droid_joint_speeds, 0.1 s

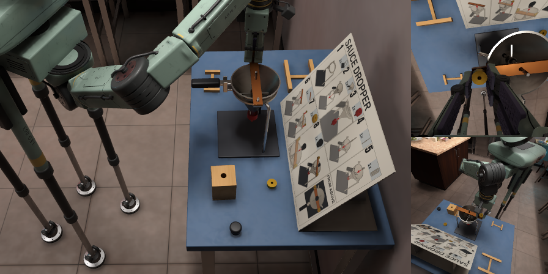R joints 22 121 -70 81 120 -112 -128, 655 218 1124, 0 0 -100, 33 -95 0, 23. Torso joints 605. Base. Camera 934 -579 1859, -29 54 -79, 90 44 -3

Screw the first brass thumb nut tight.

[0.06, 0.13, -0.12, 0.02, 0.15, 0.13, 2.00, 0.85, 0.002, 0.000, 0.000, 0.00]
